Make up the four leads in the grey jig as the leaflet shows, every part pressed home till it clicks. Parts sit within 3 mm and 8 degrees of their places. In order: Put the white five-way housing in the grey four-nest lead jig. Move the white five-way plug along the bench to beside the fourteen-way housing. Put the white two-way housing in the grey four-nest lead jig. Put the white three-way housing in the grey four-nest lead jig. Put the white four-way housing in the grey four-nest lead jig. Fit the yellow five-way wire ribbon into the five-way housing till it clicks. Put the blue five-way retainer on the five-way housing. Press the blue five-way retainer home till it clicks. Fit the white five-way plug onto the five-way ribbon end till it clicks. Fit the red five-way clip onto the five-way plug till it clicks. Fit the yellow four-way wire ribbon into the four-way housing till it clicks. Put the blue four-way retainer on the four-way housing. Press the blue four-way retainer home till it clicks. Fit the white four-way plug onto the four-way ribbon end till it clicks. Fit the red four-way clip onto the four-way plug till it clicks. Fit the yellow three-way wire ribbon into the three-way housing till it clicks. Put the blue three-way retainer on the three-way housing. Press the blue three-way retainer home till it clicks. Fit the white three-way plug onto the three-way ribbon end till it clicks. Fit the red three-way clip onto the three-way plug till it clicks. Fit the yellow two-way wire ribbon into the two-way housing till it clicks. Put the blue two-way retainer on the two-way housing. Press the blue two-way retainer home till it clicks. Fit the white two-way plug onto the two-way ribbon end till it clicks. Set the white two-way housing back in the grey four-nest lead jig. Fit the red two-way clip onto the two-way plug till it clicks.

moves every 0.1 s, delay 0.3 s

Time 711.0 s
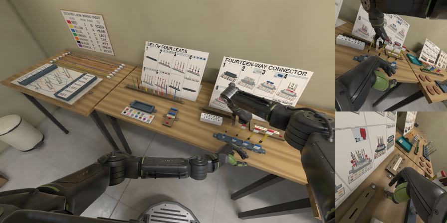C549 R594647363501600508597500476007t515531625i515562626m506544574r490540566l479539560e590572297 L577635305589539475473501404014t515468624i524439625m506439625r490460566l478461559e452614289 E506549

R499501499
hold
hold
Rt500506500i500494500
hold
Rt500506500i501493500
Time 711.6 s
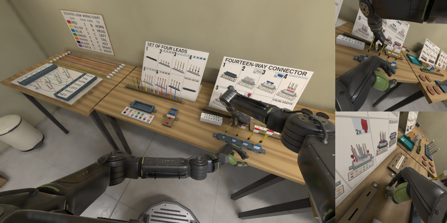C549 R594651363501600509597501477007t515531625i515562626m506544574r490540566l479539560e589574297 L577635305589539475473501404014t515468624i524439625m506439625r490460566l478461559e452614289 E506549

Rt500505500i501493500
Rt500502499i500497499
Rt501506498i501493497m500500499r500500499l500500499
Rt501508497i501492497m500500497r500500497l501500497
Rt501509497
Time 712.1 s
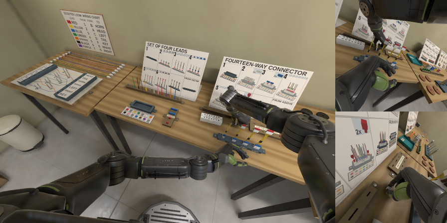C549 R594651363501600509597501477000t515536625i516556627m506543574r490540566l479539560e589574297 L577635305589539475473501404014t515468624i524439625m506439625r490460566l478461559e452614289 E506549

Rm500500497r500500497l501501497
Rm500500497r500500497l501500497
Rt501507498i502491497m500500497r500500497l500500498
R499497499m500500497r500500497l500500498
R499493499500499500500
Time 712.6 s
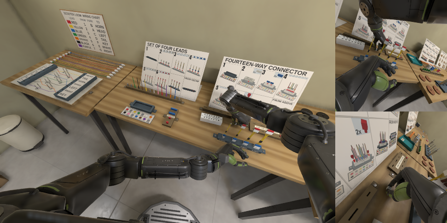C549 R594651363501600509597501477000t515537624i516556626m506544571r490540562l479539556e589574297 L577635305589539475473501404014t515468624i524439625m506439625r490460566l478461559e452614289 E506549

R499487499500497500500m500500497r500501498l500501498
R496483497500492499500
R493481495500487499500e517485494 L500499500
R490481492500484499500m500501499r500501499l500501499 L507499504
R487481490500482499500 L510497510500500499500
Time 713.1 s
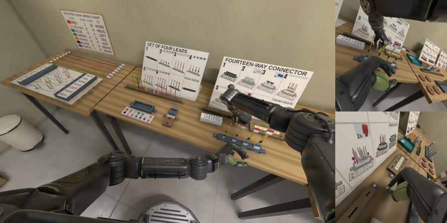C549 R594648363501600509598501480000t515537624i517555626m506544566r490540559l479540553e591573296 L577635305589539475473501404014t515468624i524439625m506439625r490460566l478461559e452614289 E506549

R486482489499482500500 L493494518
R485481490499482500500 L472490525500499498500
R485481490500482499500 L464490533499499498500
R485480490500482499500 L468492537499500497500e474484519
R487480489500483499500 L475493541499500496500
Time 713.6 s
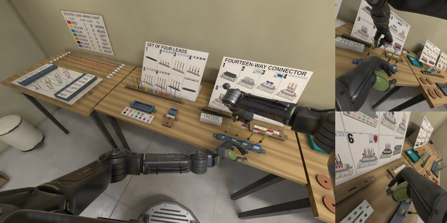C549 R588638359500600509599499512000t515537624i517555626m506545565r490541558l478541552e601565291 L576634312589538476473502404014t515468624i524439625m506439625r490460566l478461559e453613291 E506549

R489481489500483500500e513486490 L480496543498500495500
R489481489500482500500e513486489 L485496545497500491500
R488480489501482499500e512489488 L489497543497500488500
R488480489501483499500e511490488 L496498533497500486500
R488480489500483500500e511489488 L503500521496500485500e526514486
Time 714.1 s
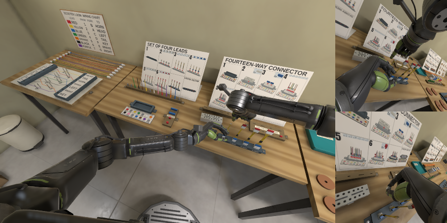C549 R582628354499600509590497544000t515537624i517555626m506545565r490541558l478541552e610558285 L562630333592530475473501404014t515468624i524439625m506439625r490460566l478461559e441606299 E506549

R488481489500482500500t502507498r499501500 L510502506496500489500
R489480488501482499500 L514499496498499494500
R489478488501482499500 L516497493
R489482487500483500500 L515499493
R489489487500484500500 L509499495
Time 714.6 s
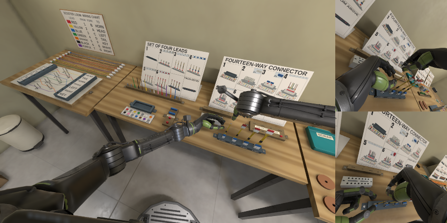C549 R575618348497599510570495572000t515537624i517555626m506545565r490542558l478541552e616552278 L564629346596507473473501404014t515468624i524439625m506439625r490460566l478461559e450610294 E506549

R491497488501486500500
R494505492501491500500
R498511497500496500500
R499508499
R499502500
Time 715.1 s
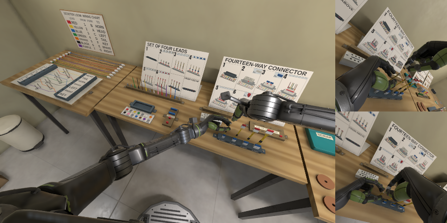C549 R570612342495599510546493589000t516537624i517555626m506545565r490542558l478541552e622550270 L569629344596506474474501404014t515468624i524439625m506439625r490460566l478461559e456611292 E506549

hold
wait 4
L498498499
hold
hold
hold
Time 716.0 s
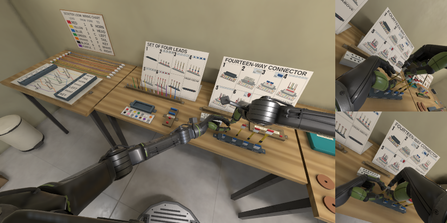C549 R570615342495599510544493589000t516537624i517555626m506545565r490542558l478541552e622551269 L569629344596506474474501404014t515468624i524439625m506439625r490460566l478461559e456611292 E506549

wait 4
L500499498
L500499498500501499500
L500499498
hold
hold
hold
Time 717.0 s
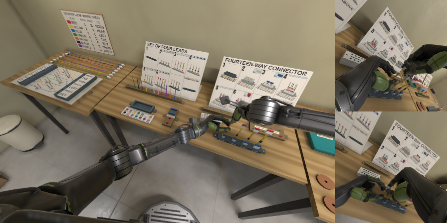C549 R570615342495599510544493589000t516537624i517555626m506545565r490542558l478541552e622551269 L569629343596505473473501404014t515468624i524439625m506439625r490460566l478461559e456611292 E506549

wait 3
R500501498501500499500e499498502 Lt500494500i500505500m500505500
R500503498501501498500
R499501499501501498500 Lt500494500i500506500m500505500
R499500499 Lt500495500i500506500m500505500
Lt500495500i500506500m500505500
Lt500497499i500503499m500502499
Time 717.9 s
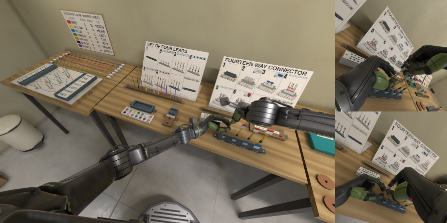C549 R571616342496599511545492589000t516537624i517555626m506545565r490542558l478541552e622551269 L569629343596505473473501404006t515464625i524442626m506443626r490460566l478461559e456611292 E506549

Lt501491497i499504498m500503498r500500499l501500499
Lt502486494i498505497m500505496r500500497l501500497
L499498499t502485494i498506497m499506497
Rt502507498 L499497500i498507497m499507497r500500497l501500497
Lr500500497l500500498
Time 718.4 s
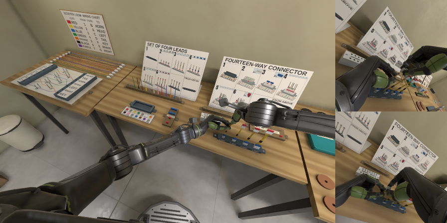C549 R571616342497599511545491589000t516537624i517555626m506545565r490542558l478541552e621551270 L569629343596505473473501404000t515460624i524447626m506446625r490460565l479461559e456611292 E506549

L499497500i499508497l500500498
Lr499500497l500500498
hold
Lr500499497l500499498
hold
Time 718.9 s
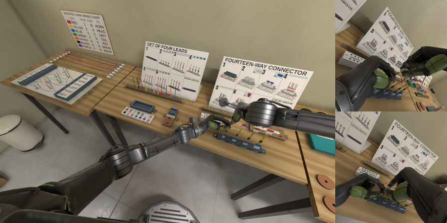C549 R571616342497599511545491589000t516537624i517555626m506545565r490542558l478541552e622551270 L569628344596505473473501404000t515458624i524447625m506447625r491460561l479460555e456611292 E506549

hold
Lr499499499l500499498
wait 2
L499499498r500499499
R499499499500499499500
R499499500499499498500
L500498498
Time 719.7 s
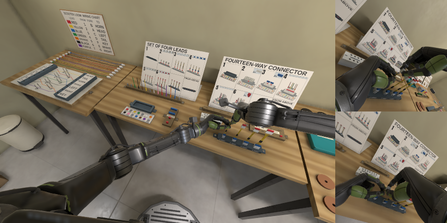C549 R571616342497599511545491589000t516537624i517555626m506545565r490542558l478541552e622551270 L569628344596505473473501404000t515459624i525447625m506447625r490458557l478459551e456611292 E506549

hold
hold
L499499499
hold
hold
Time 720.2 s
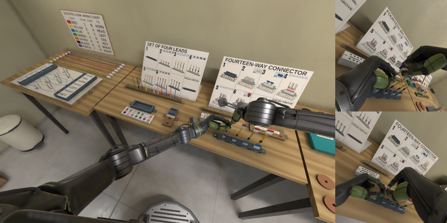C549 R571616342499599510544491589000t516537624i517555626m506545565r490542558l478541552e621551270 L570628343596505473473501404000t515459624i525447625m506447625r490458556l478459551e456611292 E506549

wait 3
R499499498502500500500
R499500497503500500500
hold
R499501499
hold
R499501499
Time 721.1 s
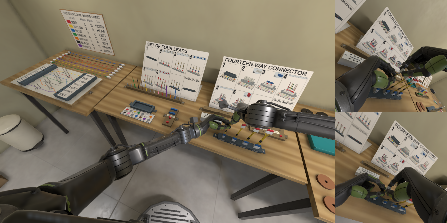C549 R571617341499599513544489589000t516537624i517555626m506545565r490542558l478541552e622551270 L570628343596505473473501404000t515459624i525447625m506447625r490458556l478459551e456611292 E506549

R499501499
R499501499
R499501499
R499500499
hold
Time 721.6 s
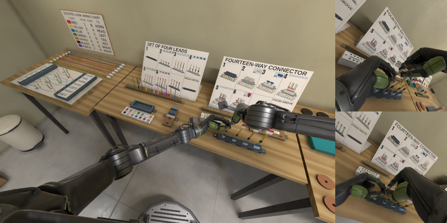C549 R571618341499599513544489589000t516537624i517555626m506545565r490542558l478541552e622552270 L569628343596505473473501404000t515459624i525447625m506447625r490458556l478459551e456611292 E506549

Rt500507498
hold
hold
hold
hold
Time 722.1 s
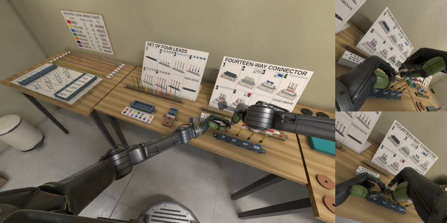C549 R571618341499599513544489589000t516537624i517555626m506545565r490542558l478541552e622552270 L569628343596505473473501404000t515459624i524447625m506447625r490458556l478459551e456611292 E506549

Li497508497m500508496r500499500
hold
hold
R498499499499500496500t501509497i501489496m500500499r500501499
R497498500497500492500t501510497
R496498500497500492500m500500498l500501499
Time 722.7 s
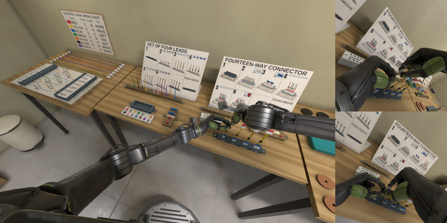C549 R571618341499599513544489589000t516537624i517555626m506545565r490542558l478541552e621552270 L569628343596505473473501404000t515459624i523447625m507447625r490457556l478459551e456611292 E506549

R497499500498500493500r500500499
hold
R499499499
Li499507497
hold
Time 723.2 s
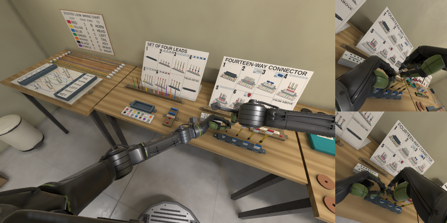C549 R570618341510599509543488590000t515537624i516555626m506545563r490543556l478542551e618551275 L570628343596505473473501404000t515459624i523447625m507447625r490457556l478459551e456611292 E506549

hold
hold
R498500500
hold
hold
hold
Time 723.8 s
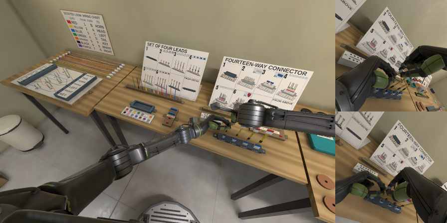C549 R570618342510599509543488590000t515537624i516555626m506545563r490543556l478542551e618551275 L570628343596505473473501404000t515459624i524447625m507447625r490457556l478459551e456611292 E506549

hold
hold
hold
Lt503486495i498507498
hold
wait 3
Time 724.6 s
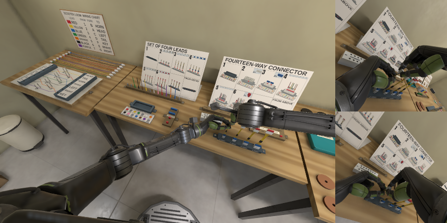C549 R570618342510599509543488590000t515537624i516555626m506545563r490543556l478542551e618551275 L569628343596505473473501404000t515459624i524447625m507447625r490457556l478459551e456611292 E506549

hold
hold
hold
hold
hold
hold
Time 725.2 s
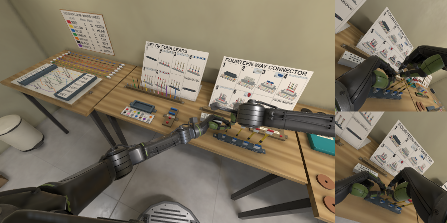C549 R570618342510599509543488590000t515537624i516555626m506545563r490543556l478542551e618551275 L569628343596505473473501404000t515459624i524447626m507447625r490457556l478459551e456611292 E506549

hold
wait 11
R498501499499500498500t502512496i502487495
R498502499t503514495i503485494
R498503499499500497500
R498503499499500497500
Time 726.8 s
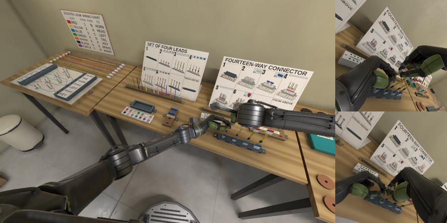C549 R570618342510599509543487590000t515537624i516555626m506545563r490543556l478542551e618551275 L569628343596505473473501404000t516459624i524447626m507447625r490457556l478459551e456611292 E506549

Ri502485494
hold
hold
R499501499499497500500
R499501499499493499500
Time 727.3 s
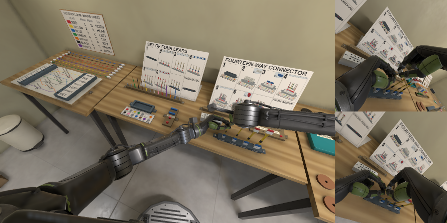C549 R570619342514599507542487590000t515538624i518555626m506545563r490543556l478542551e616552278 L569629343596505473473501404000t515459624i524448626m507447625r490457556l478459551e456611292 E506549

R499501498499492499500
R499501498499493500500
hold
hold
hold
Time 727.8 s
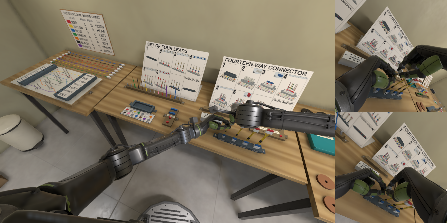C549 R570619342515599507534488593000t515538624i518555626m506545563r490543556l478542551e617551276 L569629343596505473473501404000t515459624i524448626m507447625r490457556l478459551e456611292 E506549

hold
hold
hold
R499501499500505499500e494498508
R499501499500510498500
R498501499500508498500
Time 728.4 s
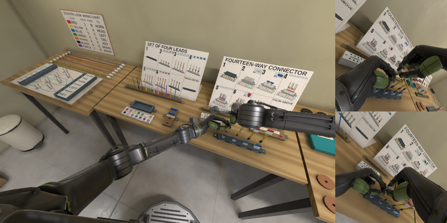C549 R570619342514599507532488594000t515538624i518555626m506545563r490543556l478542551e618551275 L569629343596505473473501404000t515459624i524448626m507447625r490457556l478459551e456611292 E506549

R498502498500503498500
hold
hold
Rt504513496
hold
